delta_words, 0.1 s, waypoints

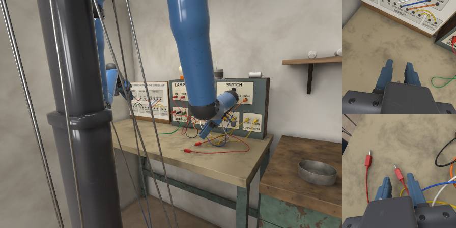R 144 314 904, -58 81 7, 12 0 99, 34. L -267 140 1170, 22 75 63, 94 0 -33, 27. Base. Camera 373, -1 22 98, 100 5 0

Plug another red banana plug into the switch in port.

R left 13 down 13 tipnear 1 cw 4 tipright 5 L right 0 B500500500
